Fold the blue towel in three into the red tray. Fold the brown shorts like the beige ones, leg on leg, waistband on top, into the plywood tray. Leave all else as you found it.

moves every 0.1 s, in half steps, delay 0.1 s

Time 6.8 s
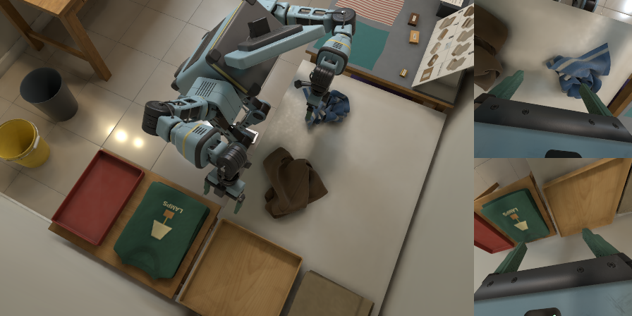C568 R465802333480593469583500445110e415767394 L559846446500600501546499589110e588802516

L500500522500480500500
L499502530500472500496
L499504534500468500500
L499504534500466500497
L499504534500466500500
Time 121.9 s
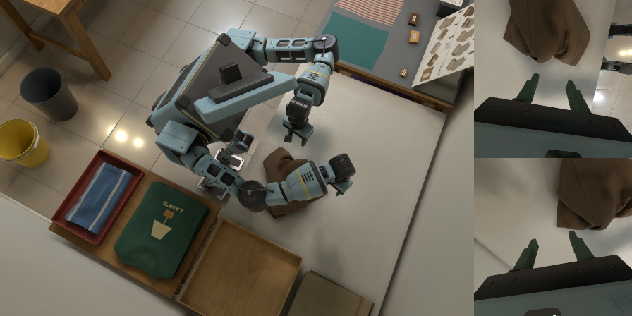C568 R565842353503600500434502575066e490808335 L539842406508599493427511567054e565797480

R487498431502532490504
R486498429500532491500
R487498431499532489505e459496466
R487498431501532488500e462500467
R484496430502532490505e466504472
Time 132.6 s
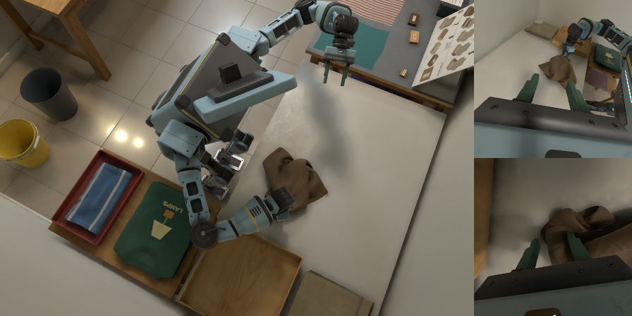C568 R519883341500600500483500599049e448828309 L571803445481550416403500522054e557818551

R501500497
R499500498500502500494
hold
R501502497500500500500
R501500497500500500494
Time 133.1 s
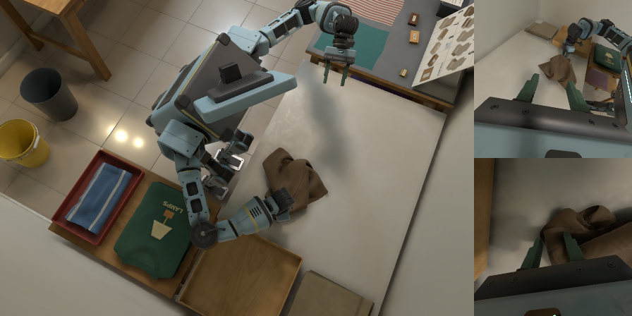C568 R519883341500600500484500599043e448829309 L571803445481550416403500522054e557818551

R501500497
hold
R501502497500500500494
hold
hold
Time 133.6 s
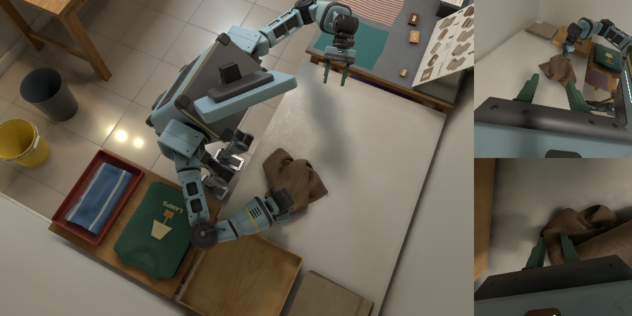C568 R519883340500600501484499599031e448829309 L571803445481550416403500522054e557818551

R499500498498500501491
hold
R501500497500500500503
hold
hold
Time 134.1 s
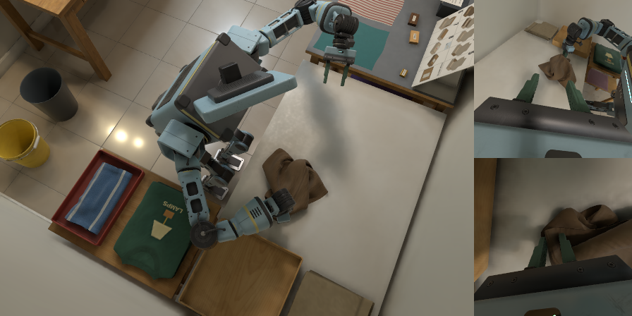C568 R519883340500600500484500599025e448829309 L571803445481550416403500522054e557818551

R500500500500500500490
R500500500500500500490
R501500497
R501502497500500500504
hold
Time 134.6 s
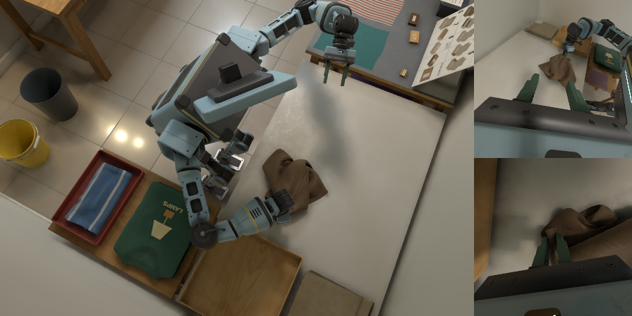C568 R519883340500600500484500599019e448829309 L571803445481550416403500522054e557818551

R500500500
R500500500499500498490
R500500500499500498490
R499500498
R501500497500500500504
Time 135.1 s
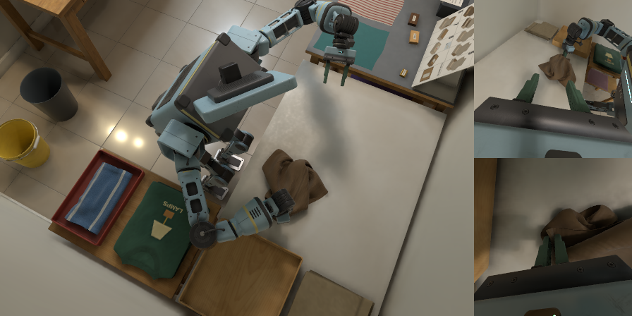C568 R519883340501600500484500599009e448829309 L571803445481550416403500522054e557818551

R501500497500500500495
R502500499500500500493
R500500500500500500495
R499502498
hold
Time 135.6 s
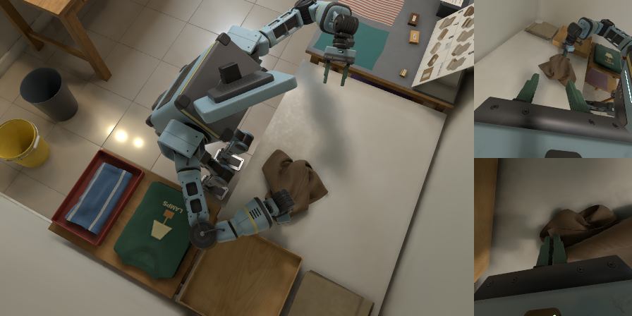C568 R519883339501600500484500599005e448829309 L571803445481550416403500522054e557818551

hold
R500500500
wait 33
R504488503
R505472506e506482499
R509454509499500498500 Le496496506
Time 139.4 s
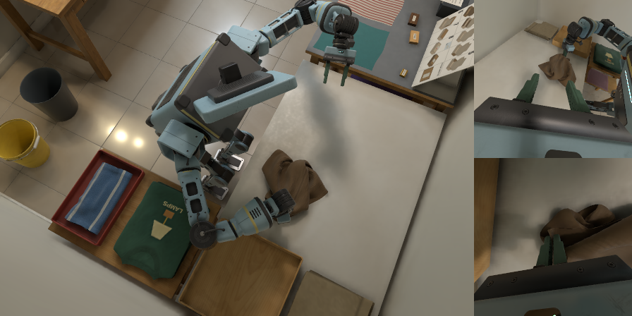C568 R520880340501600500484500599005e448827309 L571804445481550416403500522054e557819550

R511442513500500496500 L500500500
R513432518502500495500
R514428520502500495500
R519426520501498493500
R519426522502496490500
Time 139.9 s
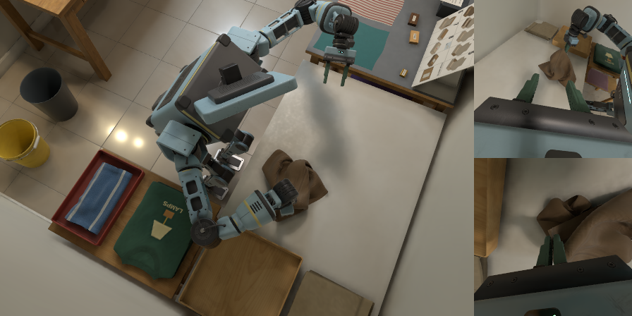C568 R523861344506600501483500599005e452820310 L571804445481550416403500522054e557818551

R520428524503496488500e509470505
R522428527504494485500e510468506
R526428530505494482500e511468508
R526430530506494484500
R527428529505494482500
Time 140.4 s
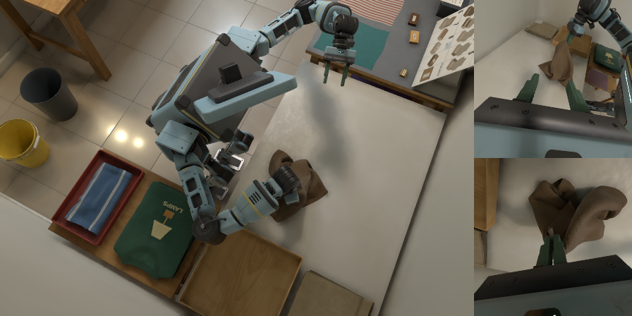C568 R530841352520598505478500598005e456812312 L571804445481550416403500522054e556818551

R527428529505494482500
R526428530505494482500
R526428527505494482500
R526428525505492482500
R522426523505492482500e508468512
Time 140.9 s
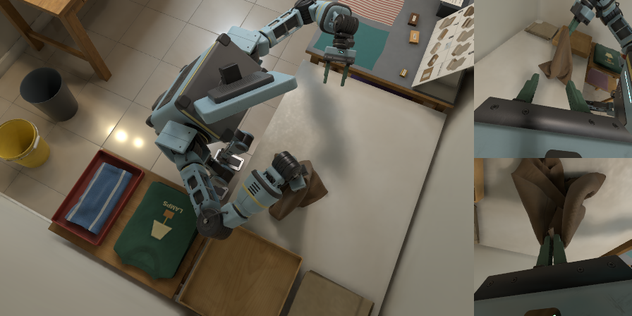C568 R537821360535593511472500596005e460805316 L571804445481550416403500522054e556818551

R520424519505492482500
R520424515506492480500
R520424515509492478500
R520422515509492478500
R518420514509492478500
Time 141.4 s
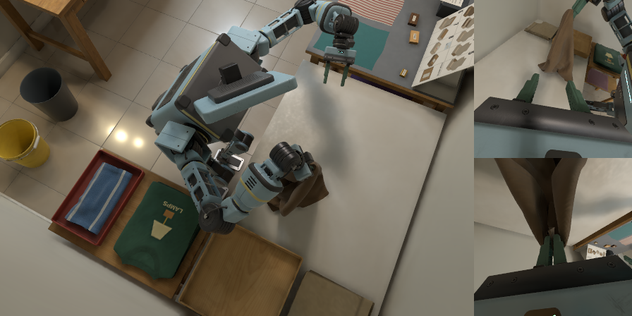C568 R542800364551584519465499594005e462799318 L571804445481550416403500522054e556818551

R518418514509490478500
R519418511509490478500e505478511
R518420509508492480500e503478512
R516422506508492480500e506480513
R513430505508492480500
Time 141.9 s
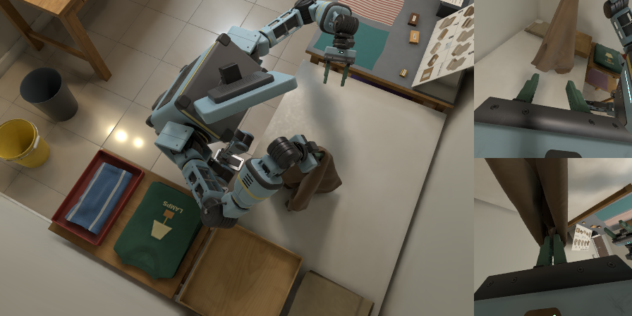C568 R547778367563571531457499590005e465793322 L571804445481550416403500522054e556818551

R511444504506494484500
R508462503504496489500
R503480501
R500494500
hold
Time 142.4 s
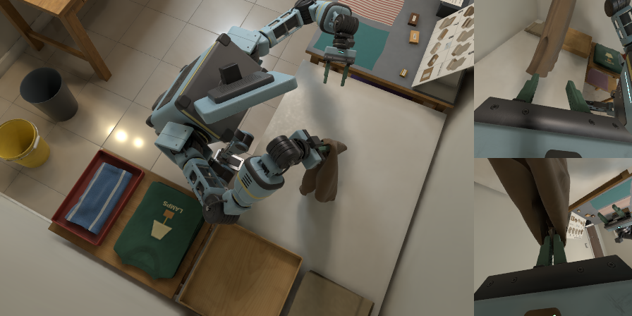C568 R549769367568565535454500589005e466791323 L571804445481550416403500522054e556818551

hold
hold
hold
R498500501
hold
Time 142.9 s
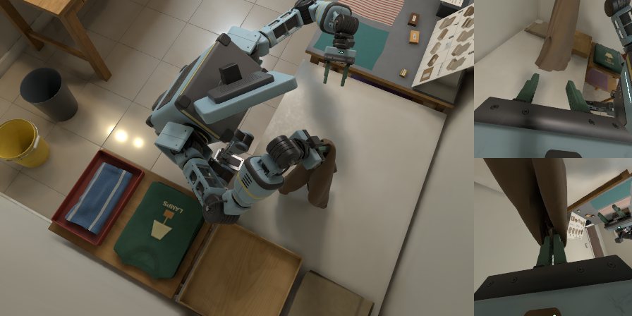C568 R549770368568565535454500589005e466791323 L571804445481550416403500522054e556818551

hold
hold
hold
hold
hold
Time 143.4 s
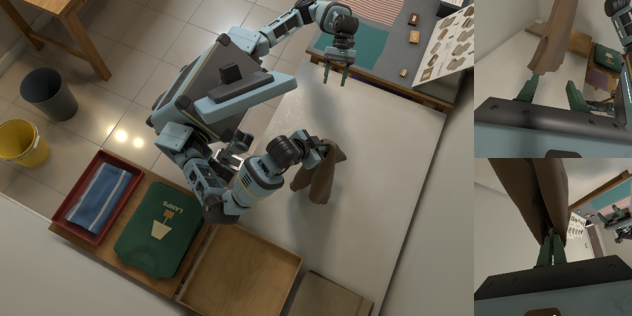C568 R549770368568565535454500589005e466791323 L571804445481550416403500522054e556818551

hold
hold
hold
hold
hold
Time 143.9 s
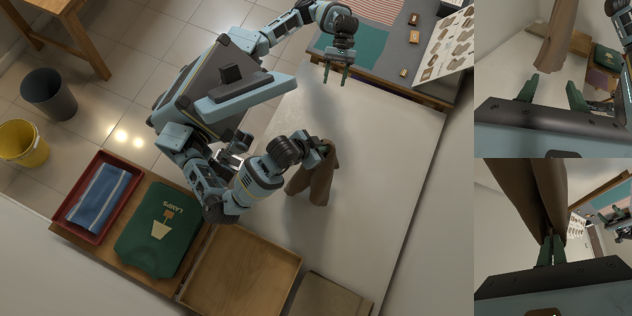C568 R549770368568565535454500589005e466791323 L571804445481550416403500522054e556818551

hold
hold
hold
hold
hold
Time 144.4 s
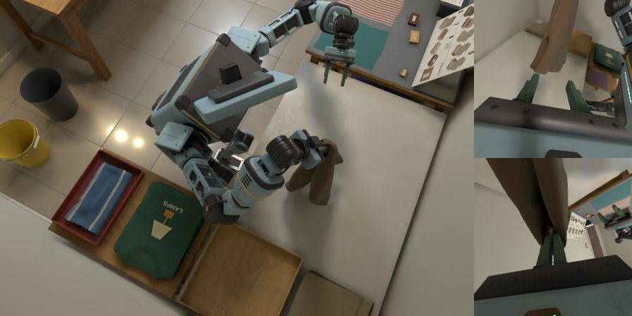C568 R549770368568565535454500589005e466791323 L571804445481550416403500522054e556818551

hold
hold
hold
hold
hold
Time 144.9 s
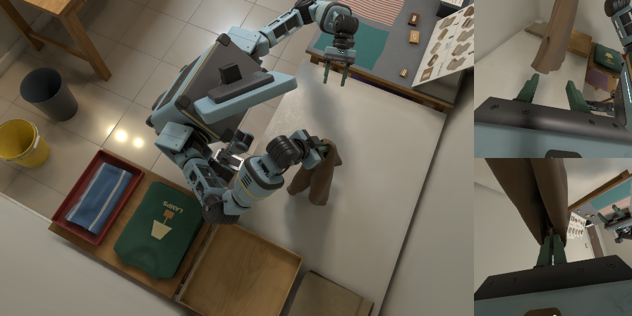C568 R549770368568565535454500589005e466791323 L571804445481550416403500522054e556818551

hold
hold
hold
hold
hold
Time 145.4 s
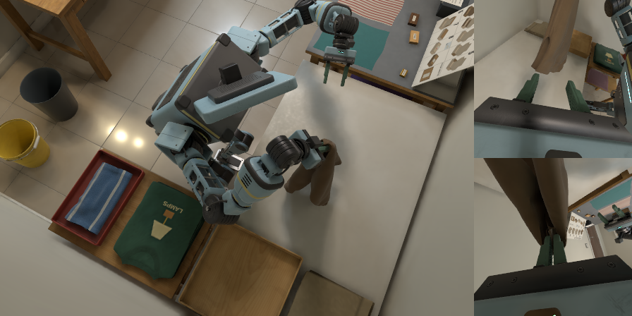C568 R549770368568565535454500589005e466791323 L571804445481550416403500522054e556818551

hold
hold
hold
hold
hold
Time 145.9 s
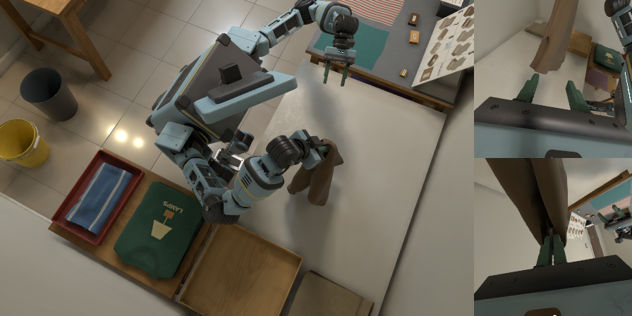C568 R549770368568565535454500589005e466791323 L571804445481550416403500522054e556818551

hold
hold
hold
hold
hold
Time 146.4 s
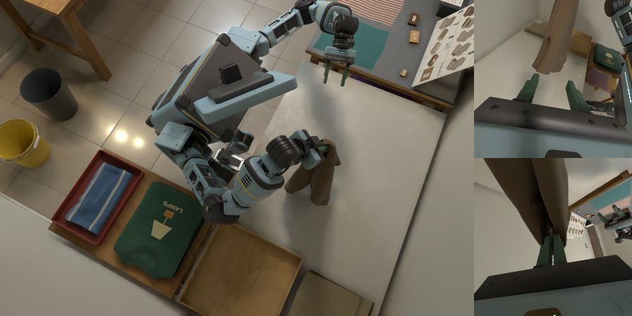C568 R549770368568565535454500589005e466791323 L571804445481550416403500522054e556818551

hold
hold
hold
hold
hold
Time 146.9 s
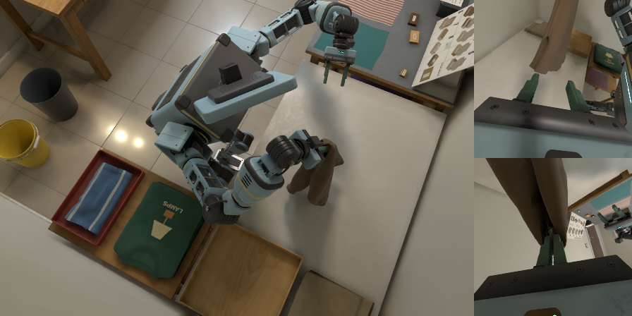C568 R549770368568565535454500589005e466791323 L571804445481550416403500522054e556818551

hold
hold
hold
hold
hold
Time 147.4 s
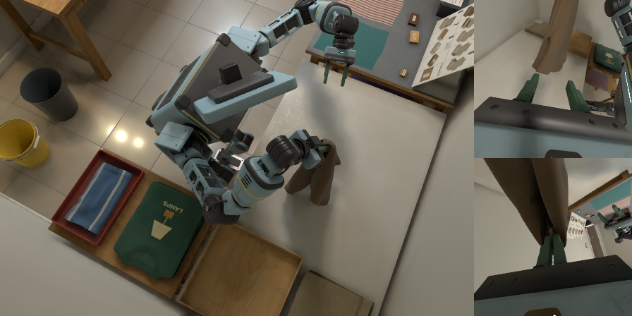C568 R549770368568565535454500589005e466791323 L571804445481550416403500522054e556818551

hold
hold
hold
hold
hold
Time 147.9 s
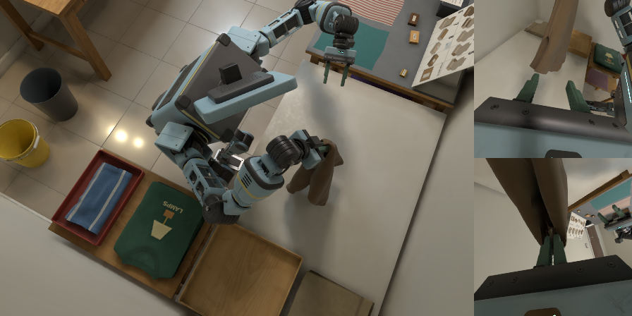C568 R549770368568565535454500589005e466791323 L571804445481550416403500522054e556818551

hold
hold
hold
hold
hold
